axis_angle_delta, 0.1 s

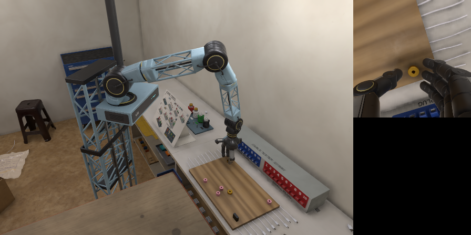R 634 250 65, -1 0 -100, -36 93 0, 41, tips 0 -33 176, 30 31 178, 0 31 178, -30 30 178. Base. Camera 759 -1016 1156, -30 79 -53, 94 34 -2

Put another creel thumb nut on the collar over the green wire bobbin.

position: 0.2 0.3 -0.4; gripper: 4.1; thumb: 0.0 0.0 0.0; index: 0.0 -0.1 0.0; middle: 0.0 0.0 0.0; ring: 0.0 0.0 0.0
base: 0.0 0.0 0.0
